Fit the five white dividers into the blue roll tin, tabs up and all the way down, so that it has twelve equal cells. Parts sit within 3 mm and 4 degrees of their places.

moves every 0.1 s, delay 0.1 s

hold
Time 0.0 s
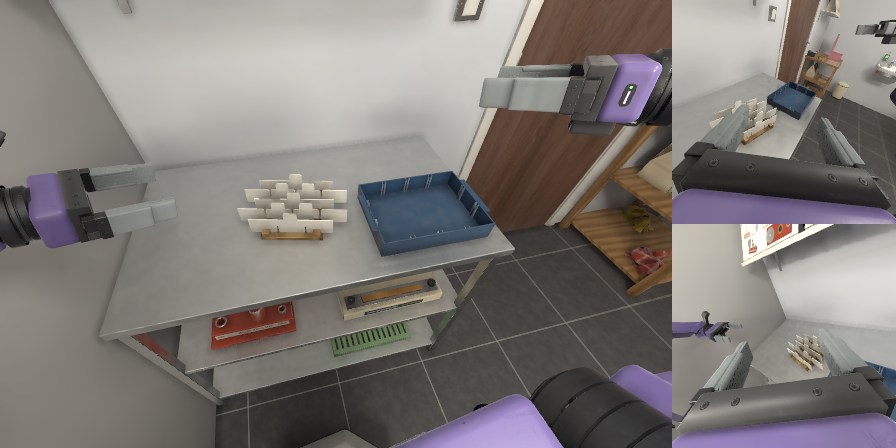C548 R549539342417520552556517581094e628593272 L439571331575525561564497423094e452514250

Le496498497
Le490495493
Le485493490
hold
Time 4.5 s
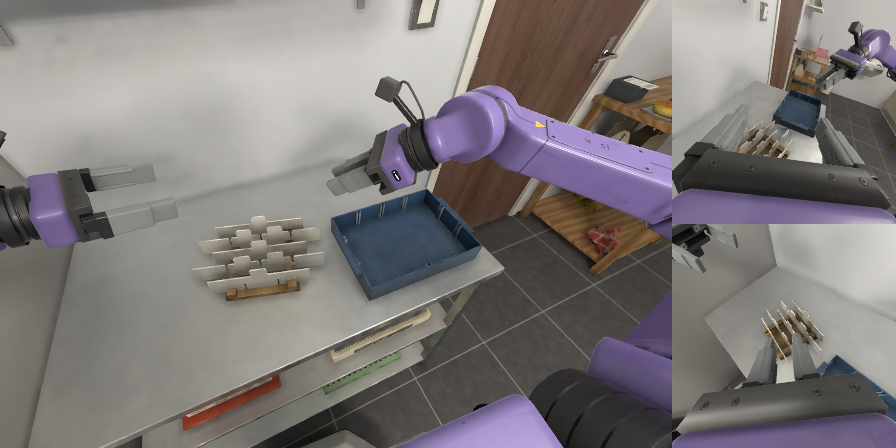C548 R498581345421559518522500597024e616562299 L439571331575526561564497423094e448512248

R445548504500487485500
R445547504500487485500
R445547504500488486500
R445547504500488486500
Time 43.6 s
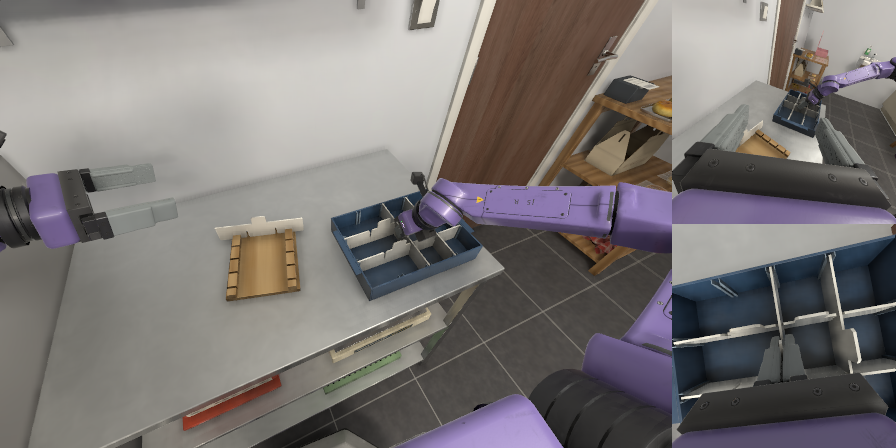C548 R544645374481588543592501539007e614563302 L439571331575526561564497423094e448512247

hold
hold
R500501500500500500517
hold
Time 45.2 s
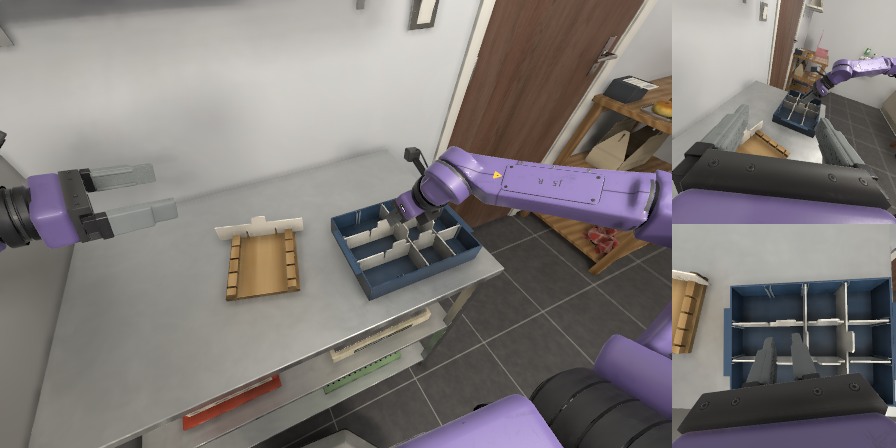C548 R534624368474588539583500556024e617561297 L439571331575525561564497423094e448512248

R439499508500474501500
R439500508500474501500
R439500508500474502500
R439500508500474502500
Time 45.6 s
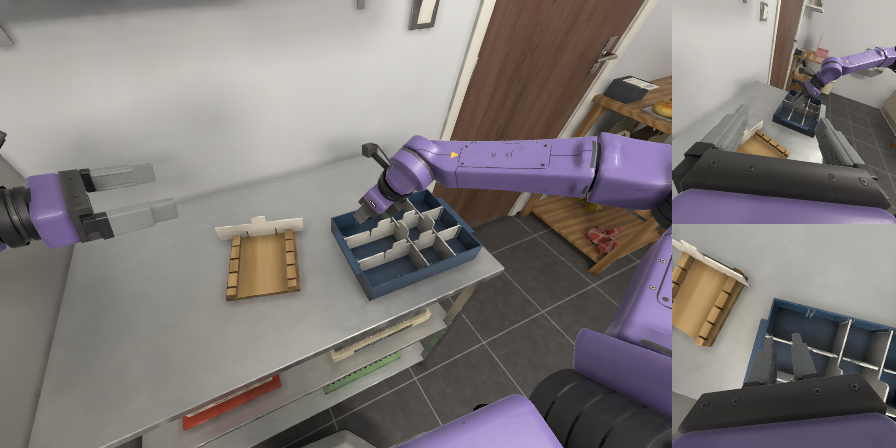C548 R515624370464589530564500577024e603552308 L439571331575526561564497423094e448512248

R439500508501475502500
R439500508501475502500
R439500507501475501500
R440500507501474501500
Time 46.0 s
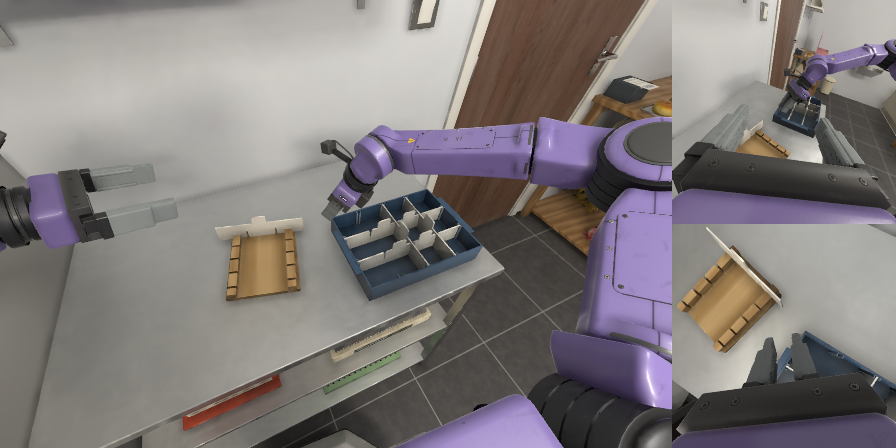C548 R495624373457588519540501592024e589552318 L439571331575526561564497423094e448512248

R440500507500474501500
R441500507500475502500
R441500507500475502500
R441500507501475502500
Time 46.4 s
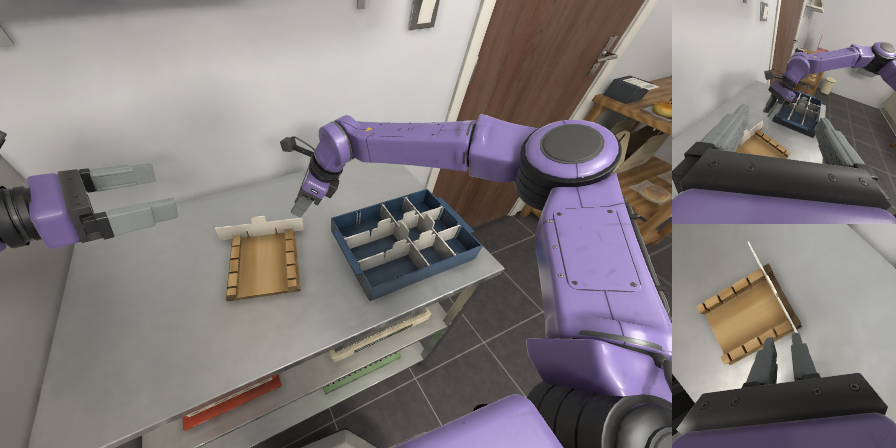C548 R476624375453588505513501599024e572557325 L439571331575526561564497423094e448512248

R446504507501477502500
R456511505501481501500
R470515504501487501500
R483513502
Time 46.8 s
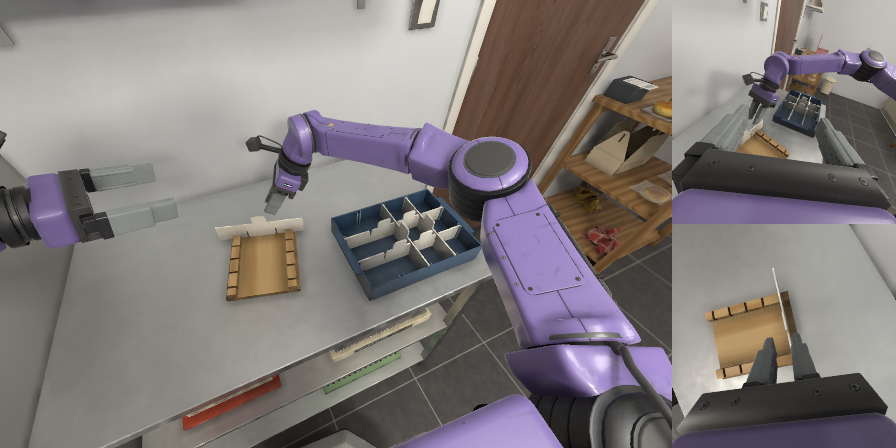C548 R460626377452588494488501599024e553565328 L439571331575525561564497423094e448512248

R494508501
hold
R500501500
hold
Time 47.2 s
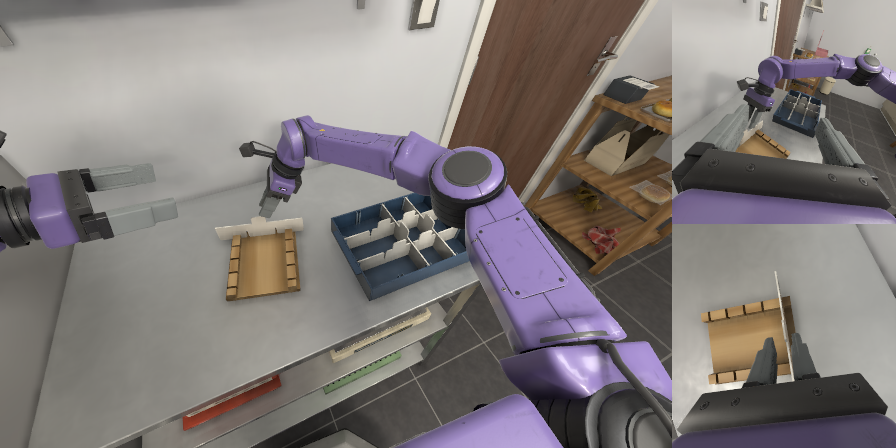C548 R457629378452587492484500599024e547568328 L439571331575526561564497423094e448512248

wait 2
R494509500
R488518499
R483528498499500500500
R482531498
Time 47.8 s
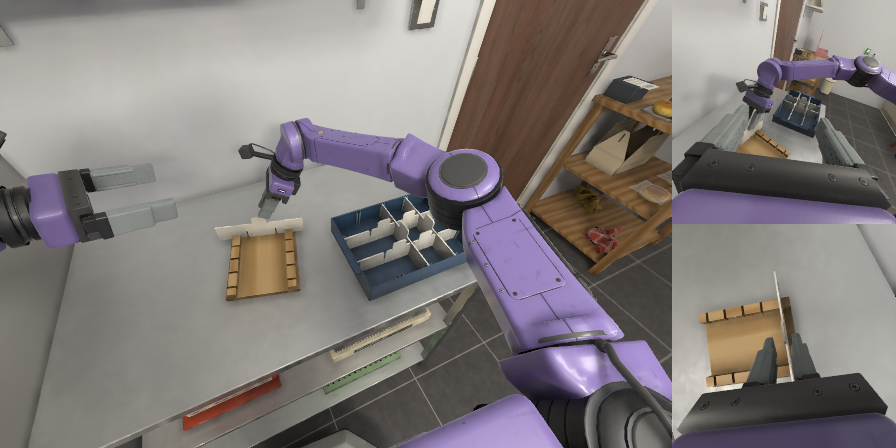C548 R455631378452587492484500599024e545570328 L439571331575525561564497423094e448512248

R483530498
R486525498
R491516498
R495508499
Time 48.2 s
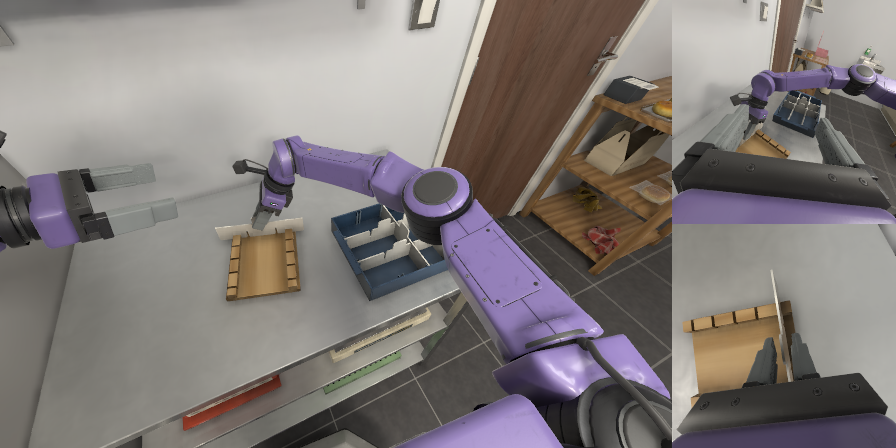C548 R450641377452587491484501599024e538576327 L439571331575525561564497423094e448512248

hold
R500501500501500500476
hold
hold
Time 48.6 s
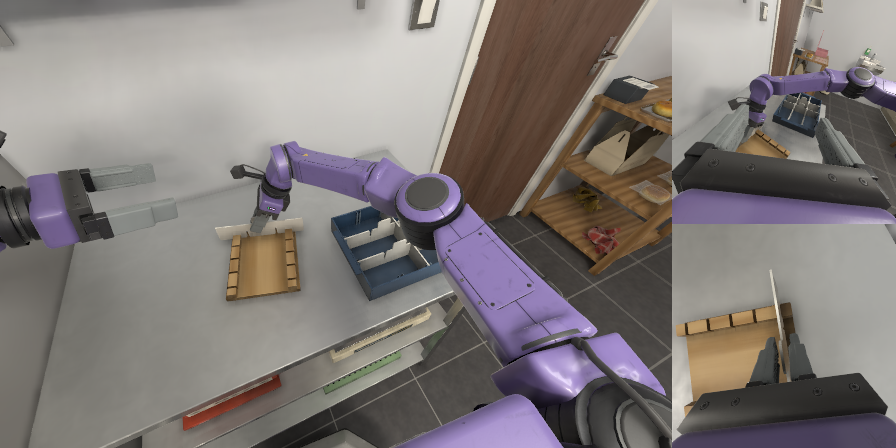C548 R448643377452587492484501599007e536578327 L439571331575525561564497423094e448512248

hold
R500498500
R500489500
R500476500
R500458500
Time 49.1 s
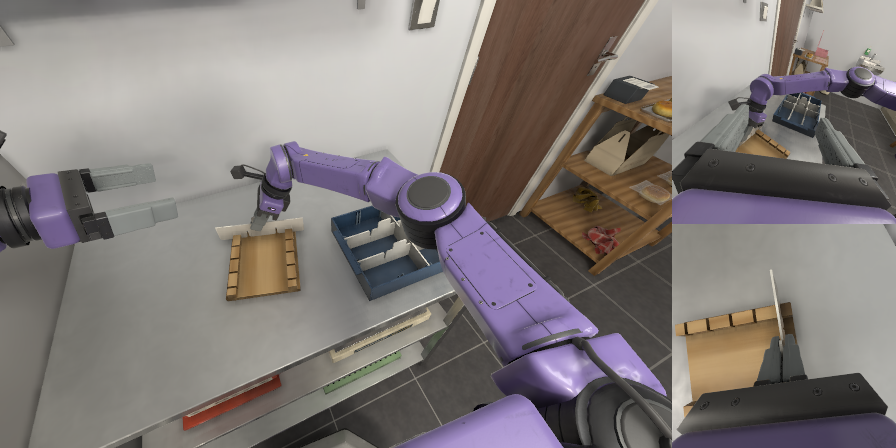C548 R449642377452587492484500599007e537577327 L439571331575525561564497423094e448512248

R501445500500501500500
R507437499500504500500
R516438498499508500500e526460500
R528452497499513500500e542459499
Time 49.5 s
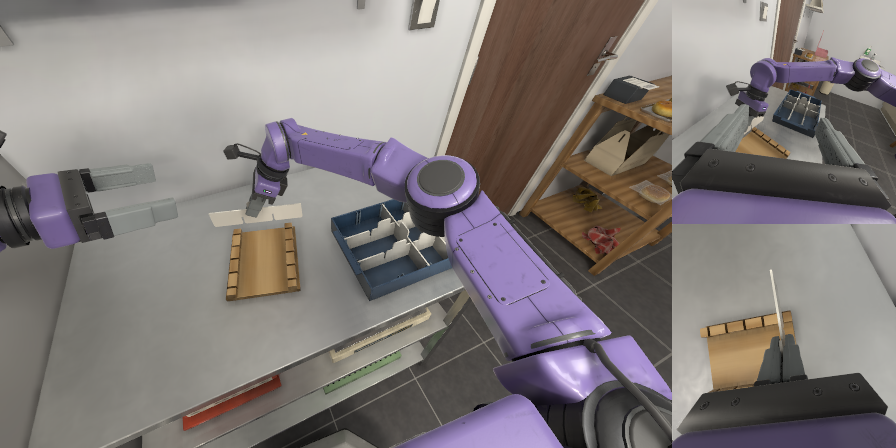C548 R449627377452587493485500599007e539569327 L439571331575525561564497423094e448512248

R539469495500518500500e553464499
R546486494500522500500e559470497
R548496493500524500500
R548501493499524500500
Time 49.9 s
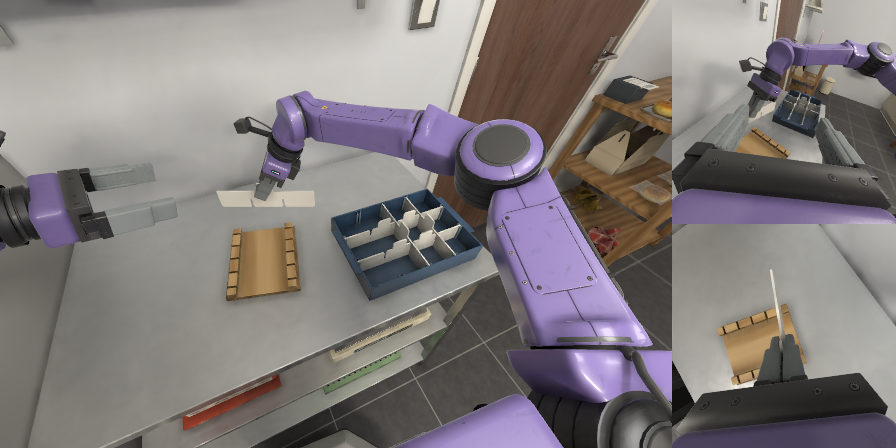C548 R459614376451587502503499600007e555557327 L439571331575525561564497423094e448512248

R548502493499524500500
R548502493499524500500
R548502493499524500500
R549503493500524500500
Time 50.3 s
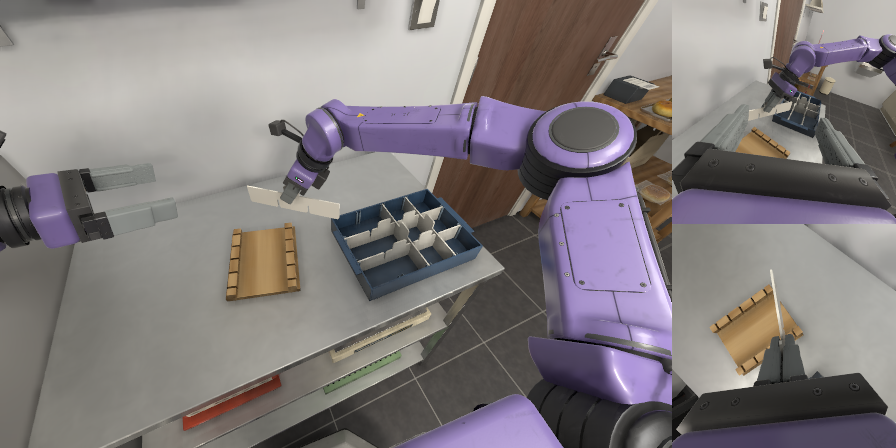C548 R475615374453587515530500595007e572550323 L439571331575525561564497423094e448512248

R549503494500524500500
R549503494500524499500
R549503494499524499500
R549503494499524499500e529488477
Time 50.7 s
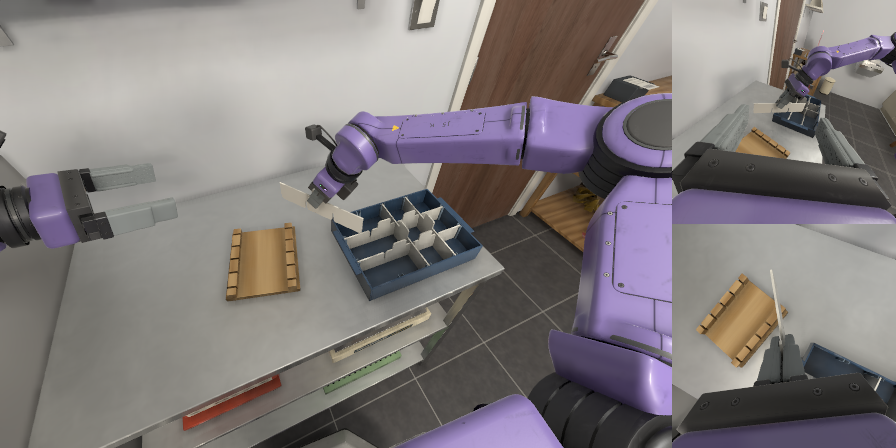C548 R491616372458587527555500584007e585546317 L439571331575525561564497423094e448512248

R550503494499524499500e528490477
R550502494500524499500e528492477
R550502493500524499500e528495477
R550504493500524499500
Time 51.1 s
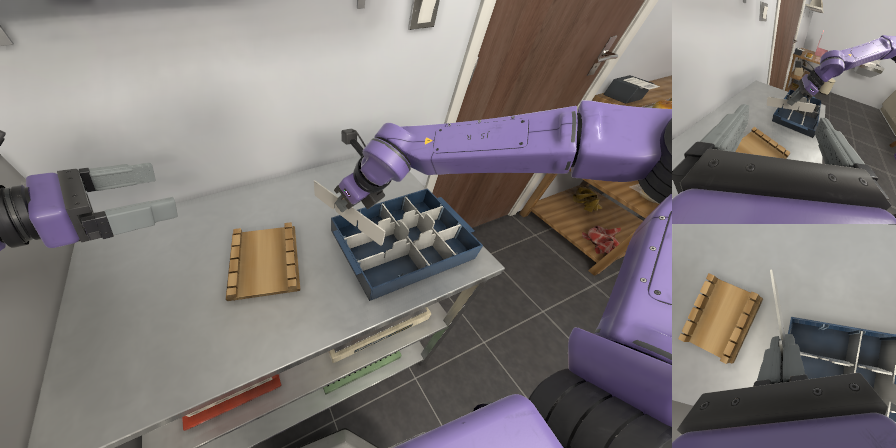C548 R507616370467587537575501566007e594543309 L439571331575525561564497423094e448512247

R548507494500523499500
R540516495500519499500
R528524497500514499500
R516524499
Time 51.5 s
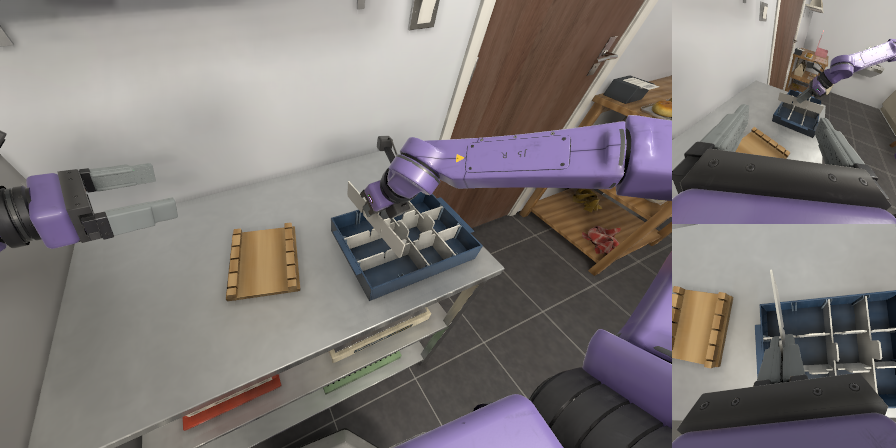C548 R522619367477587544589501545007e603543303 L439571331575525561564497423094e448512248

R507517500
hold
hold
hold
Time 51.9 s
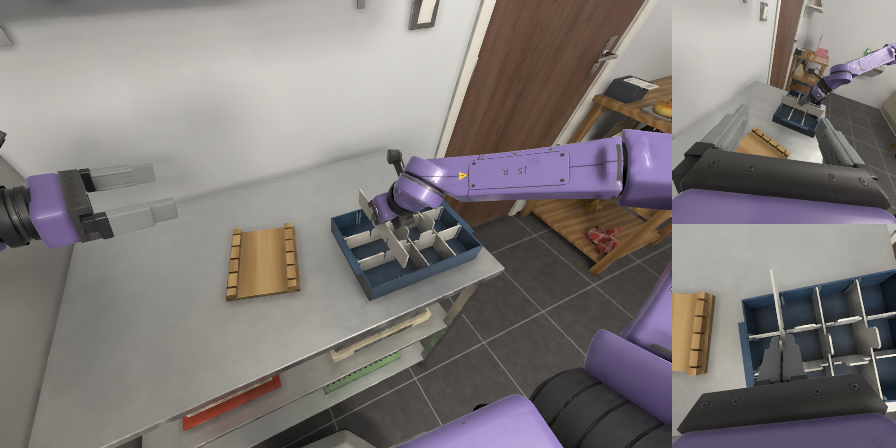C548 R526625367480587545592500539007e604545303 L439571331575525561564497423094e448512247

hold
hold
R500508500
R500516500
